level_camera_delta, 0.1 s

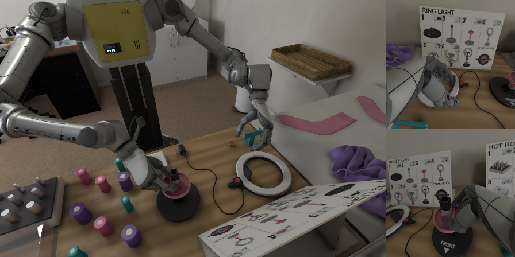R -79 506 334, 67 73 12, 24 -6 -97, 11, tips 16 36 132, 17 77 134, 7 49 68, -11 47 60. L 171 484 477, -53 81 -26, -61 -15 77, 55, tips 13 -15 134, 25 -87 135, 6 -86 135, -11 -87 131. Base. Camera 1405, -2 66 75, 100 3 0

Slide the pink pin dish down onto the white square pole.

R499528500500500500489t497538480i511439463m500499501r500499500 L500500500500500500501t500499500i500500500m500499500r500500500 B500500500
